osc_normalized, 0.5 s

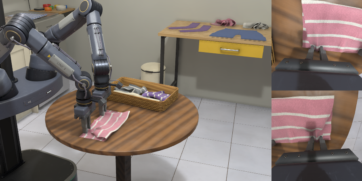R 513 -99 14, 0 0 -100, 14 -99 0, 18. L 488 74 14, 1 0 -100, 14 -99 0, 19. Camera 1275 -1134 731, -42 82 -39, 89 45 0

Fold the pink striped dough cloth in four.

[0.008, -0.044, -0.001, 0.004, 0.001, 0.002, 0.44, -0.007, 0.044, -0.001, -0.001, -0.004, 0.000, 0.46]
